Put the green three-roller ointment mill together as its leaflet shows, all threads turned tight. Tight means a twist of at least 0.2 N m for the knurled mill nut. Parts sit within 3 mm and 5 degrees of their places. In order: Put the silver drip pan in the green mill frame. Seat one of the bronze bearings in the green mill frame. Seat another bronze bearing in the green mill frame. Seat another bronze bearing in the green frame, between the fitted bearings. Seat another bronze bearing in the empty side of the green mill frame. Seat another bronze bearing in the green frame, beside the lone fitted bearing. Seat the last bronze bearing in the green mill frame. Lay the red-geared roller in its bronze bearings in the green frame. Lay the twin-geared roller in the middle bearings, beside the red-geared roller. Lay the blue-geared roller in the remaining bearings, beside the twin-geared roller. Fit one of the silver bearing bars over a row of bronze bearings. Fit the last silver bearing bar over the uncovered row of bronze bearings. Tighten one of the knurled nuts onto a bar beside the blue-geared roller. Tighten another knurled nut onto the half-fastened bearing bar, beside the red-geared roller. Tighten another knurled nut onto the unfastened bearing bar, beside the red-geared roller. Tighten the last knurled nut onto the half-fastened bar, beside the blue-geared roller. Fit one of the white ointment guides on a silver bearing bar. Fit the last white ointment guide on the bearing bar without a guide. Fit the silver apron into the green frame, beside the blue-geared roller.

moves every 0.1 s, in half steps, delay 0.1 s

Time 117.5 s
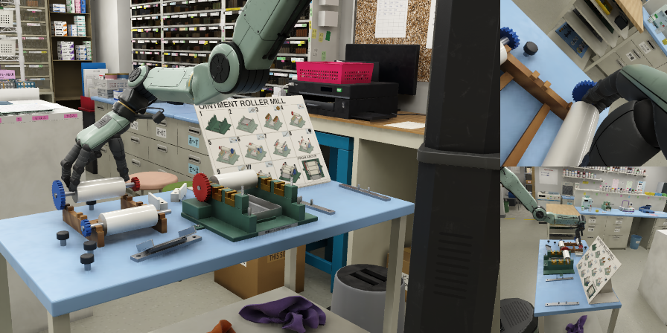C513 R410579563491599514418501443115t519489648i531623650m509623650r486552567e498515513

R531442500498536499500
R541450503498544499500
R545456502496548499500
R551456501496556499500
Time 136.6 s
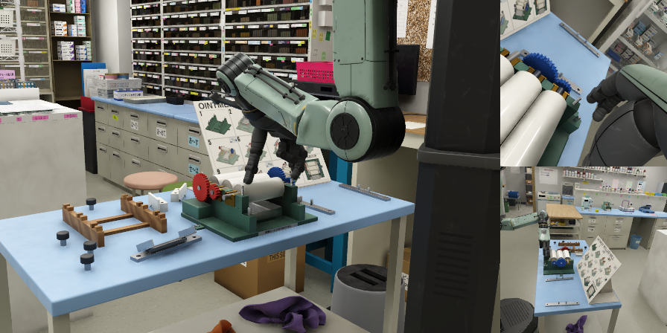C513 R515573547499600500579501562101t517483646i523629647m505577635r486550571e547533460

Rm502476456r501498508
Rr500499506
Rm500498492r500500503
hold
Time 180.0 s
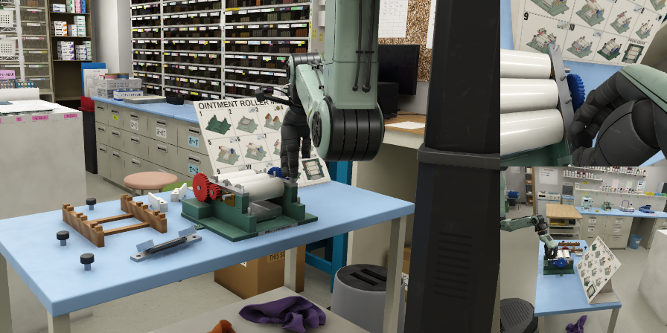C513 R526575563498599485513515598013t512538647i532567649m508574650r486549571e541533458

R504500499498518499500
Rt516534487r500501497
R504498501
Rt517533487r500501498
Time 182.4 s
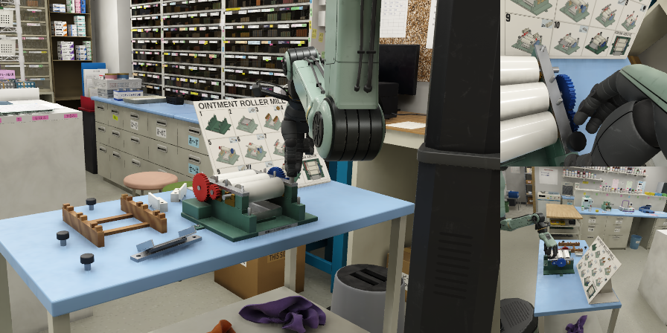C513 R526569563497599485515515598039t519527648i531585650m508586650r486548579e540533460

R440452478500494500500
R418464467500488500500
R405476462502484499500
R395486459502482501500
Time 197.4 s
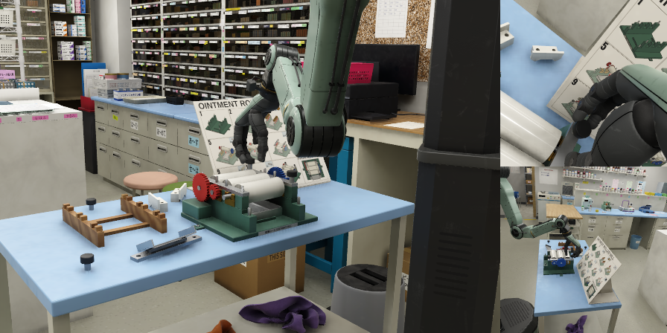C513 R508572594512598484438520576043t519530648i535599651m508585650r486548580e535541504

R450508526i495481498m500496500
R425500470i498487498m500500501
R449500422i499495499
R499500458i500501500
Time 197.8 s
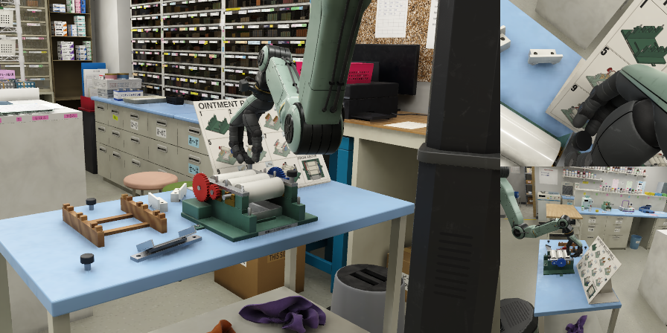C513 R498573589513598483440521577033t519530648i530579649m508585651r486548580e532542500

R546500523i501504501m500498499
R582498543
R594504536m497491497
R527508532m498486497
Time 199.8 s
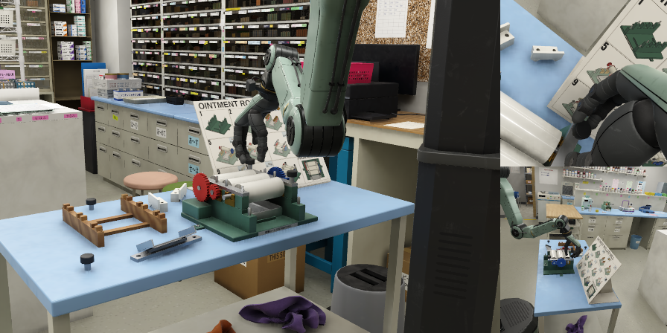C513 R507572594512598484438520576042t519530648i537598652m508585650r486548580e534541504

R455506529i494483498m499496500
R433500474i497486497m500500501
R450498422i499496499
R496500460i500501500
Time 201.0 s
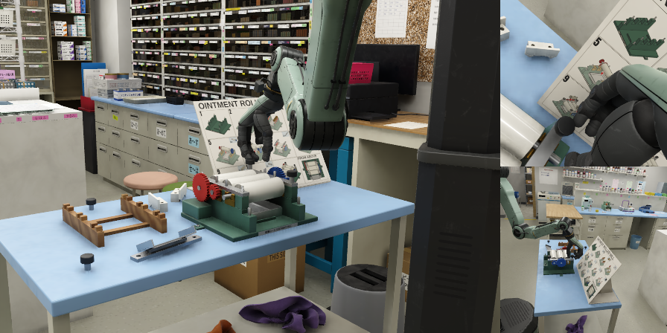C513 R504573598514598487427519565032t519530648i530581650m508581649r486548580e533539509

R484502491502488501500
hold
hold
hold
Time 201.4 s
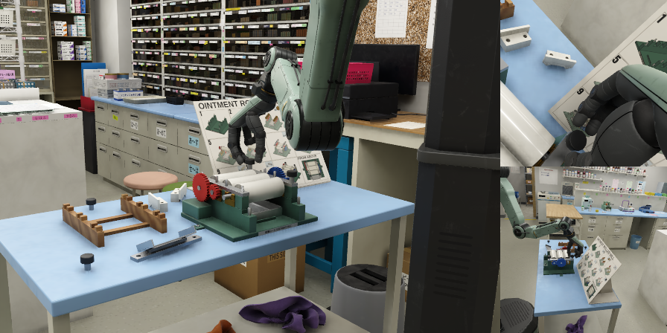C513 R502574597515598488423519561033t519530648i531582650m508582650r486548580e533539508

R500500500
R499500498499488502500t500502500i500497500m500497500
R500502494501468502500t500504500i500496500m500495500
R500504494503462503500i500495500
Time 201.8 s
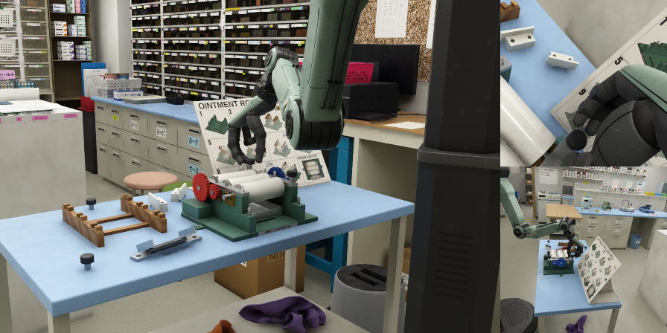C513 R501574596515598490416518552029t519531648i531580650m508580650r486548580e533538509

R499504496501468502500t500503500i500495500m501495500
R499504496499480502500t500503500i500495500m501495500
Ri500495500m500495500
R501500498500506500500t500503500i500495500m499500500
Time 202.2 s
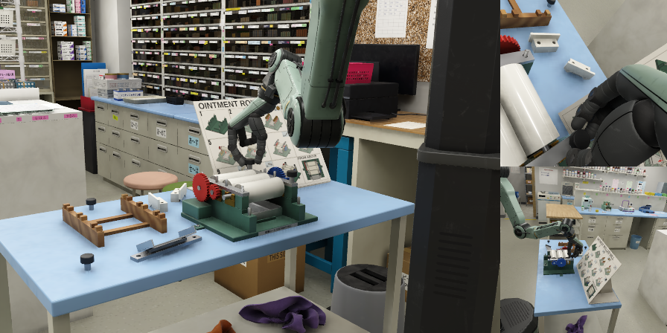C513 R501575596515599494409516538020t520535648i531575650m508575650r486548580e533538511

R501500498500514500500t500499501i500499500m500499500
R502500501500530500500t501512497i499494498m500493497r500500498
R502500501500556500500t503526491i498488495m500486494r500500496
R502500501500572500500t504535485i497482493m499481491
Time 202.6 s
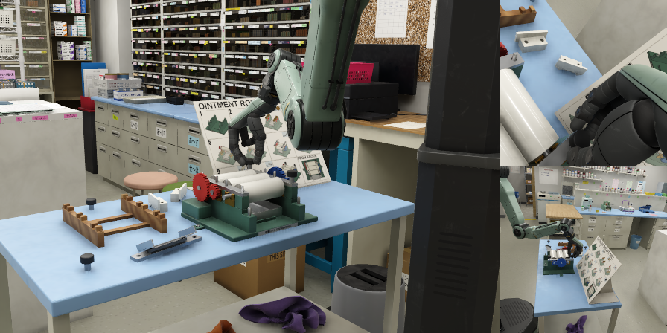C513 R501575595513599490421516559017t518537648i531573650m509574650r487548578e533540506

R502500501502574501500t505529489i497485495m499483493r500500496
R503500503502574499500t507523492i497490496m498485494r500500497
R503500503501574498500t511527490i497489496m498482492r500500497
R506500502498574499500t512531488i497488495m498481491r500501497
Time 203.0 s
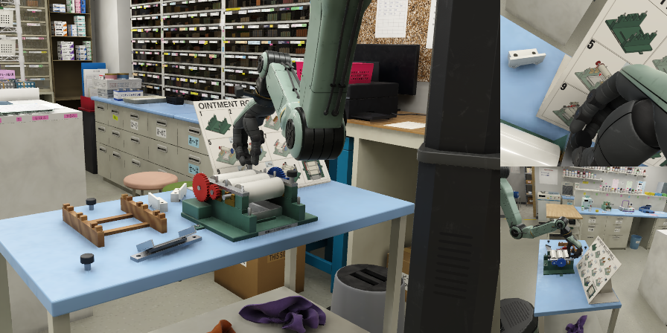C513 R501575595505599485465516593015t513539647i531570649m508575650r487548573e532542499

R506500502500574500500t514532487i497487495m499480491r500501497
R506500500501570498500r500501497
R506498500499554498500t516532487r500501497
R506498500499534498500t518532487m498479490
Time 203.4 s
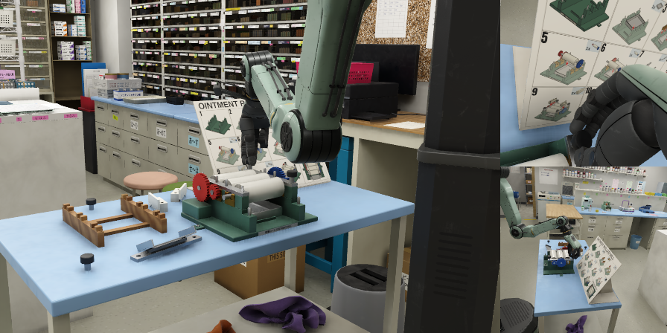C513 R501575596497599485509515598014t510539647i531569649m509575650r486549570e530542497

R504500499499516498500
Rt520532487r500502499
Rt521533487m497479490
hold
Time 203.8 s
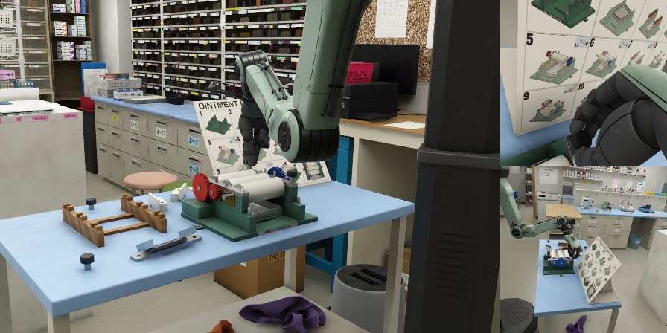C513 R501575596496599485519515597013t510539647i531569649m509575650r486551568e529542497

Rt517529489i497489495m498482491
Rt509512497i499495498m500493497
R504500499498500499500t500499500i499500500m501501500
R502498499498496499500i500501500m501501500
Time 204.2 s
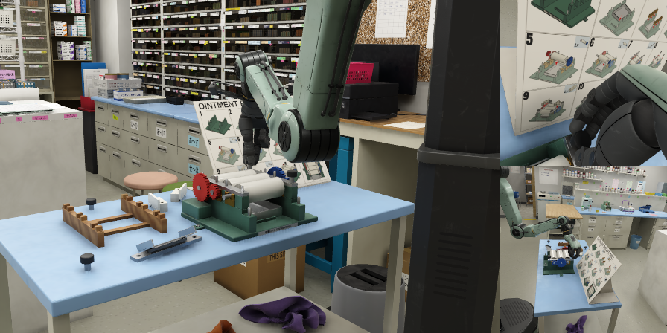C513 R501575596496599485519515597015t510538647i532570649m509575650r486552568e529542497

R502498499498492499500t500499500m501501500
Ri500501500m501501500
Rt501498500i499501500m500503500
Rt503494500i499506500m500506500r500499502
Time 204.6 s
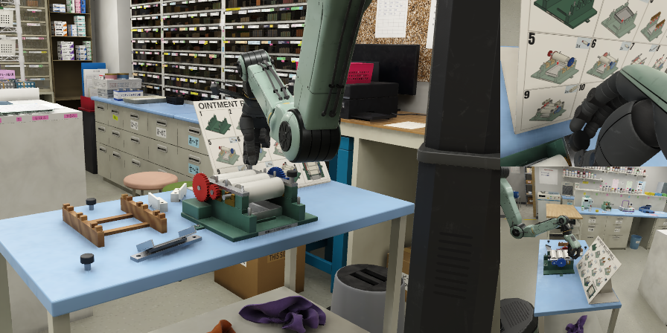C513 R501574596497599485516515598019t510537647i532573649m510577650r486552568e529542498

Rt506491501i500512500m499508500r500497507
Rt507492501i499515500m499507500r500497508
Rt506495501i499509500m499504500r500498508
R500498500i499502501r500499505
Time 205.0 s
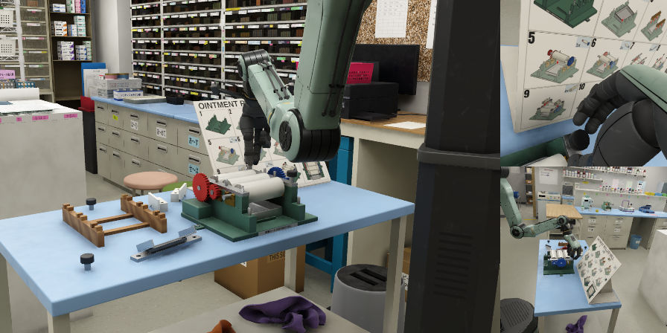C513 R501574596497599485516516598039t517528648i531587649m509585650r487549576e529542498

R499480502t502499501r500500503
R497456505r500500502
R468456502501496498500
R432470492501490498500
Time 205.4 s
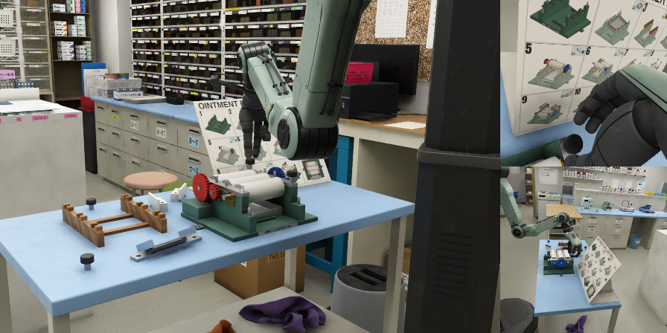C513 R499567596497599485514515598040t519527649i530585650m509586650r487548579e527541501

R399484481502484501500
R380490478504476501500
R374496476504470499500
R374498476506466502500
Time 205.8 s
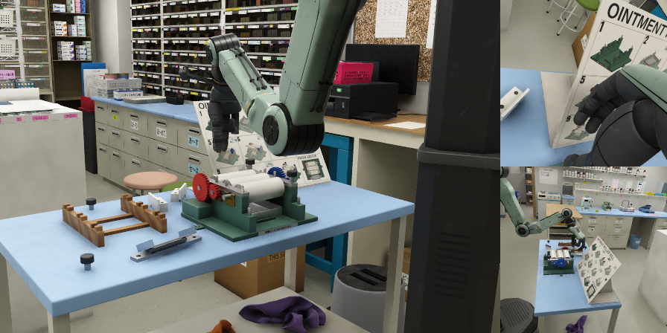C513 R474565592501599487497513599040t519527649i530585650m509586650r487548580e519539502

R374502476506462502500
R374506476506460502500
R372508476507460504500
R374512476507458506500
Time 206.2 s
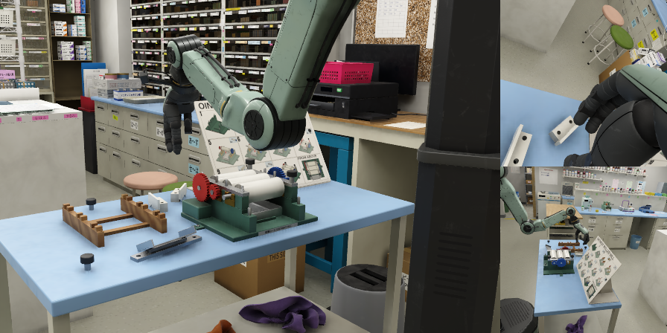C513 R445566587504600493468508594040t519527649i530585650m509586650r487548580e510537503

R376516477507460506500
R376520477507462506500
R378530477505464505500
R382540478505468505500
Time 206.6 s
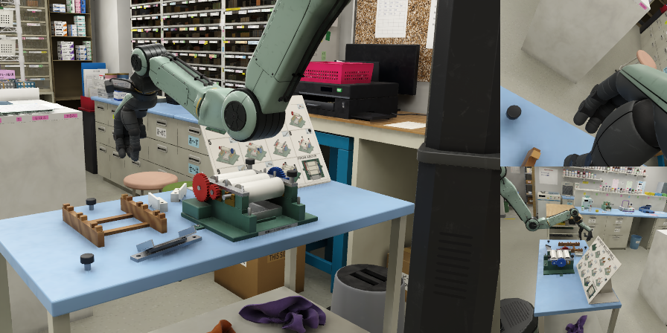C513 R418571581503600497442504581039t519527649i530585650m509586650r487548580e500532505

R398556481505474505500
R419570484502480507500
R453564491501488504500
R482548497
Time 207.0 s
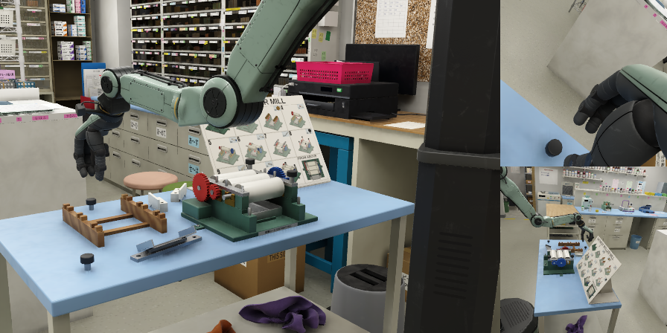C513 R400584578502600499430502571039t519527649i530585650m509586650r487548580e491527507

R498528501
hold
R502500501501500502500
hold
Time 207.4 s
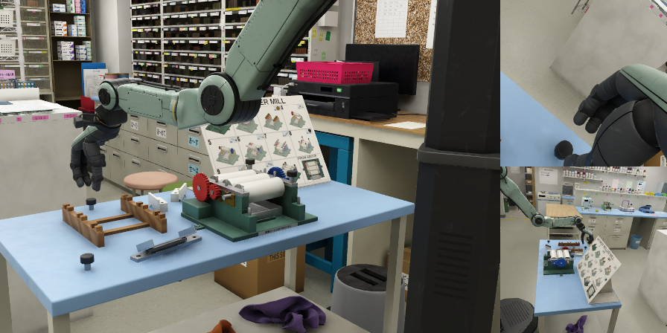C513 R399588578501600500429501571039t519527649i530585650m509586650r487548580e491526507

R500502500
R500520500
R502540501
R502550501
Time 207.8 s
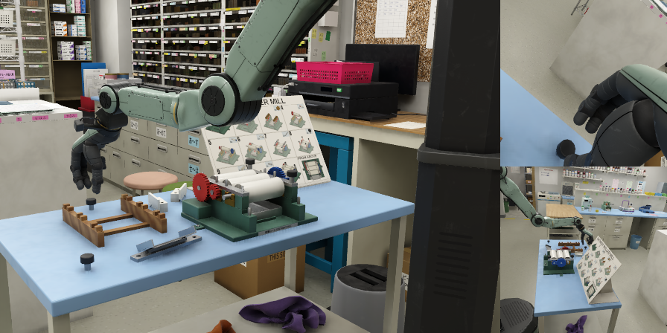C513 R399592578500600500429500571039t519527649i530585650m509586650r487548580e491527507

R501548502
R500530500
R500510500
hold
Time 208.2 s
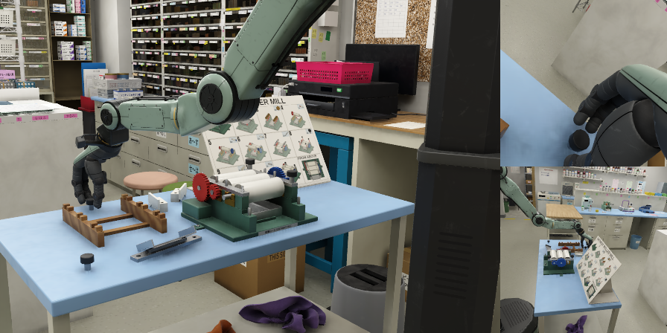C513 R399599578500600500429500571039t519527649i530585650m509586650r487548580e490526508

hold
Rt501502500i500498500m500499500
Rt501506500i500494500m500495500
Ri500494500
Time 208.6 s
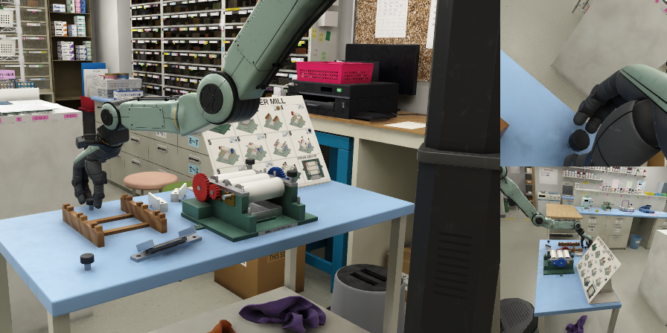C513 R399599578500600500429500571036t519529649i530583650m508584650r487548580e491526508

Rt500506500i500494500m500495500
Rt500505500i500494500m500495500
Rt500505500i500494500m500495500
Rt500505500i500494500m500495500
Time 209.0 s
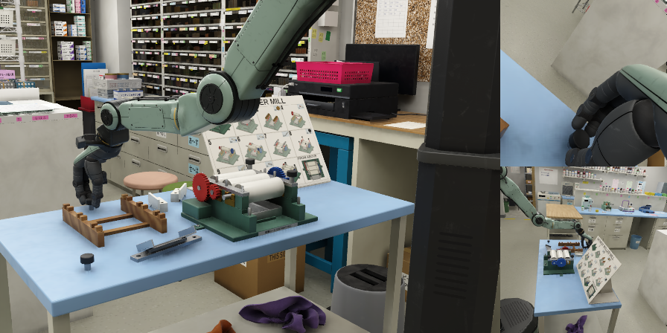C513 R399599578500600500429500571022t520535649i530576651m508578650r487548580e491526508

Rt500501500i500498500m500495500
Ri500499499m500495500
Rm500495500
Rt501511497i499493498m499498498r500500499
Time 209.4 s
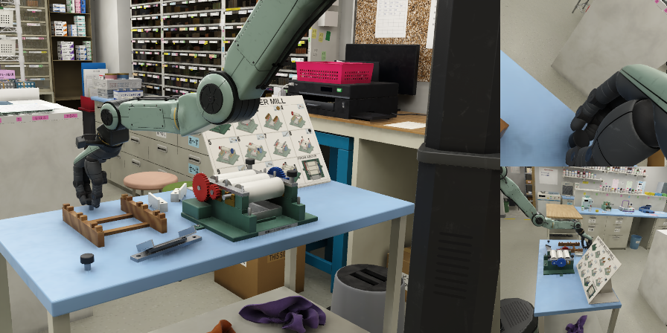C513 R399599578500600500429500571020t520535649i531574650m509573650r487548580e491526508

Rt501519495i499490498m499495497r500500497
R500498500t502522493i499489497m499494496r500500496
R500484500t502520494m500493497
R502468501i498488496m500492497r500500497
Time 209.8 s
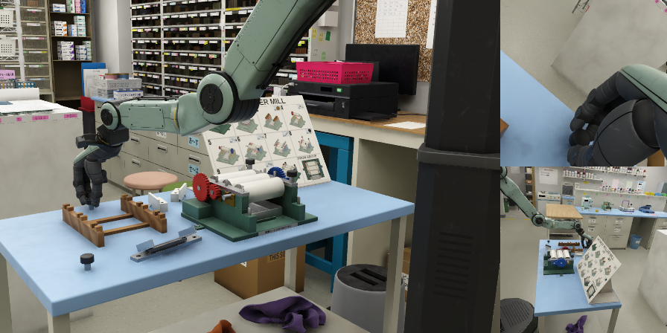C513 R399598578500600500429500571016t519538649i532574651m508573649r487548576e491526508

R519454497500494500500t502519494r500500497
R543446495500488500500t503520494r500500497
R564448494500484500500t503522492i497486495m500491496r500501497
R585454494498476499500t503525492i497485495m499490496r500501497
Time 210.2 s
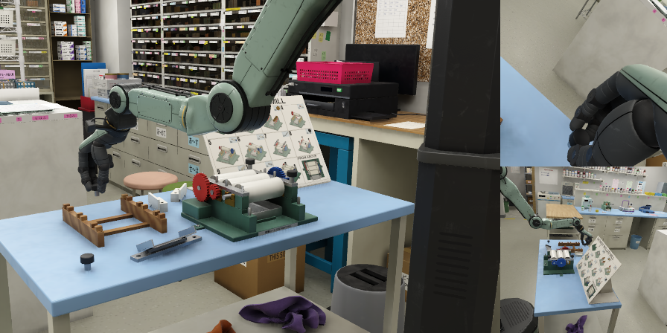C513 R408587577500600501424499565015t519538649i532573650m508573649r487549572e499532505

R599460494498470499500t504526491m499490495r500501497
R612462493498462499500r500501497
R622462492498456499500t504525491
R625462490498456499500
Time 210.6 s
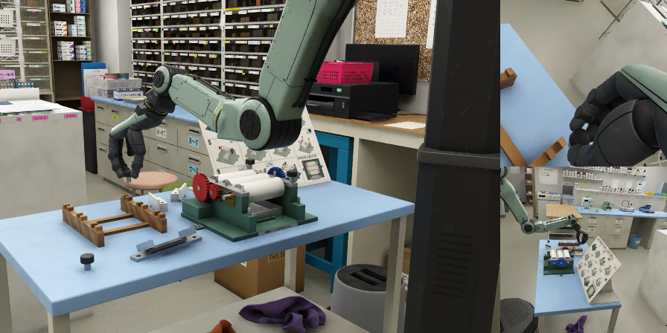C513 R432578576499600501409499542015t519539649i532573650m507572649r486550569e514538501

R625464490499456498500m500490496r500502499
R625464490499458498500
R622462492499462498500
R610468492497472497500
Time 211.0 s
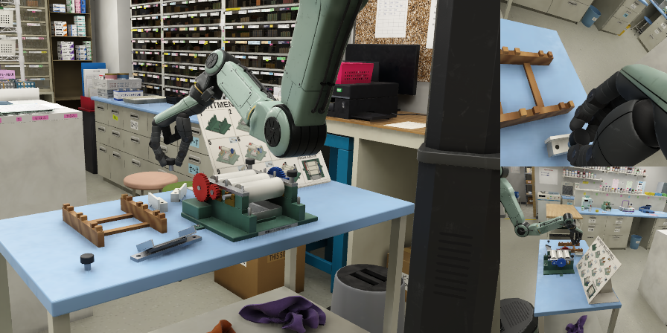C513 R459569573498600501401498511015t519539648i532573651m508572649r486552568e525541501

R591478493497482497500
R552504498i496484494
R518524501
R504522499
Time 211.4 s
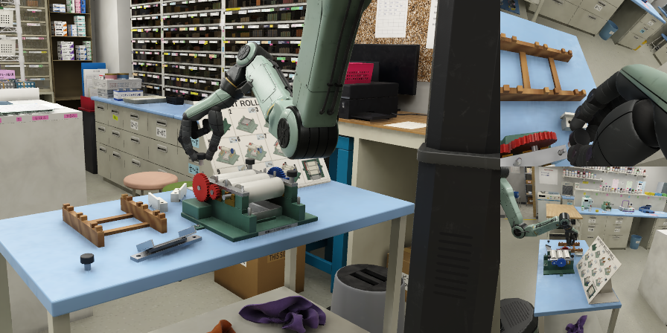C513 R472569572499600500400499503015t519539648i531574650m508572649r486552568e529541500

R500508500
hold
hold
hold
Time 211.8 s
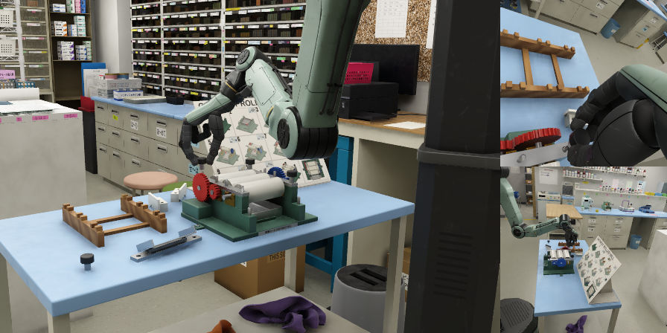C513 R472570572500600500400500503015t519539648i531574650m508572649r486552568e529541500

hold
R500502500
R500504500
R502506501
R502510501
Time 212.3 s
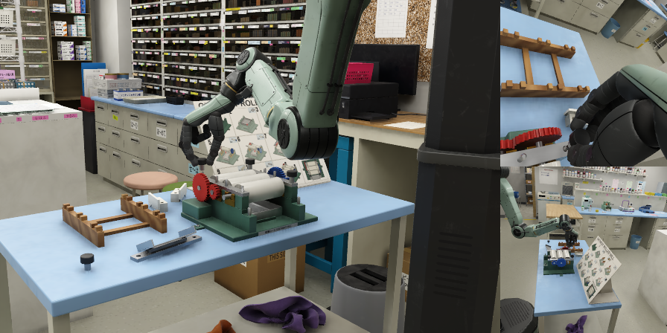C513 R472571572500600500400500503015t519539648i531574650m508572649r486552568e529541500

R501512498
R501512498
R500512500
R500510500500502500500
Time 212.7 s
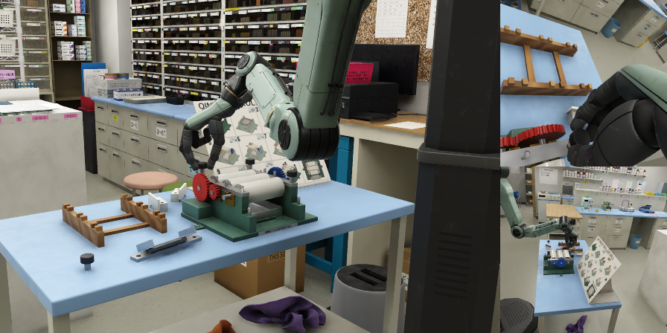C513 R472573572500600500400500503015t519539648i531574650m508572649r486552568e529542499

R500506500500514500500
R499502498500530500500
R499502498500548500500
R499504498500558500500
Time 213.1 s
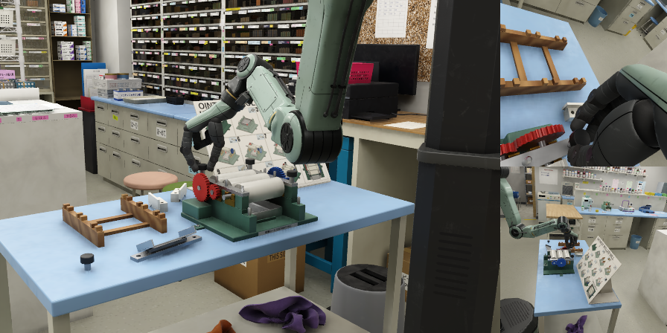C513 R472574572499600499403500525015t519538649i531573650m508572649r486552568e531543493

R499504498501562498500
R499502498501564498500
R499502498502564501500
R499502498502560501500
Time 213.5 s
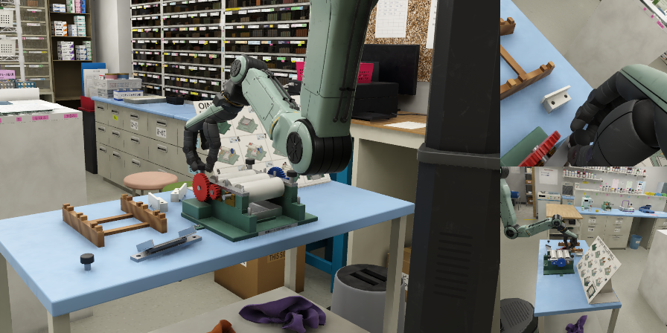C513 R472574572499600500426500567015t518538649i531573650m508572649r486552568e533545483

R499502498500536500500
R498502499500512500500
hold
hold
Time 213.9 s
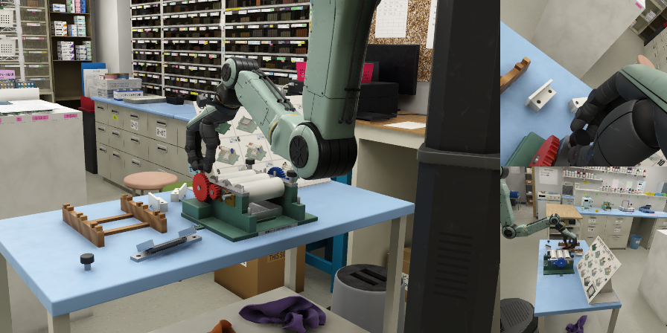C513 R472574572499600500438499579015t518538649i531573650m508572649r486552568e533546480

R498502499499500498500t502513496i499492497m500496498
R498500499495500495500t500499500i500499500m500499500
R498498499490500491500i500501500m500501500
R501496498486500490500
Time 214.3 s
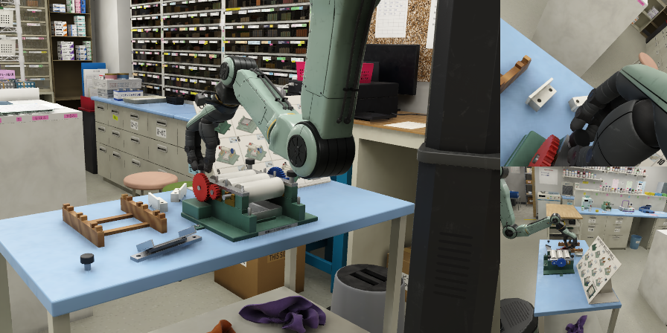C513 R472574572503600496438504579018t518536649i531574650m507573649r486552568e532545483

R508496492485500488500t500500499i499501500m500501500
R522496487485500488500t500499500
R553498489486500490500t500495500i499502499m500502499r500500501
R569500498490500491500t501493500i498501497m500504498r500498505
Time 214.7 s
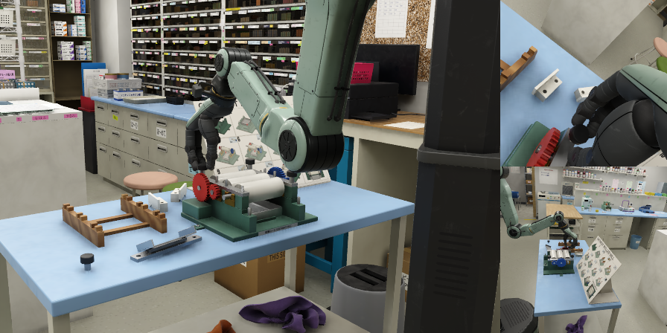C513 R474572571509599487439516577027t518536648i532586652m508579651r486552568e529544488

R514506518t501494500i497491496r500497508
R440506523i497484496m501505500r500497508
R420500472i500491498r500499506
R447500421i500496500m500500501r500499504
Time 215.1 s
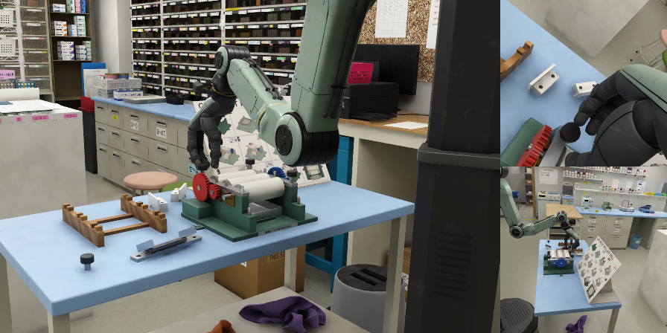C513 R471573572513598483440521577033t519530648i530581648m508583649r487549577e526543492

R499500456i501501502m500500501
R546498523i501503502r500500502
R580498542
R591504533m497490498
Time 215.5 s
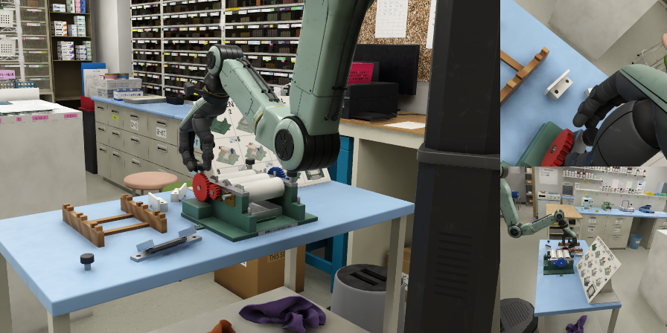C513 R475572569511598485438519576042t519529648i533589651m509592652r487548580e529544489

R523508531m498488497
R444508524497502497500i496482498m500497499
R423500469i498489498m500501500
R449500422i499496499
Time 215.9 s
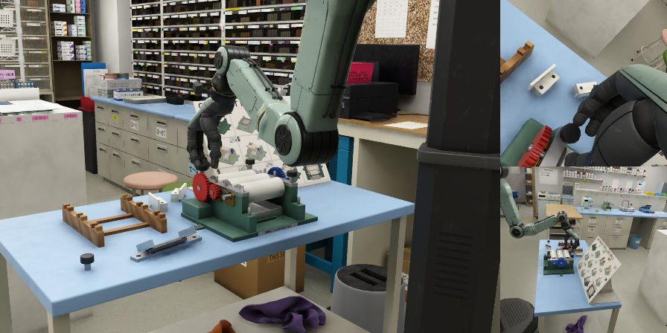C513 R471573571512598483440521577032t519529648i530580649m508581649r487549580e526543492

R500500461i501501500
R547498525i501504501
R580498542
R589504530m498490498
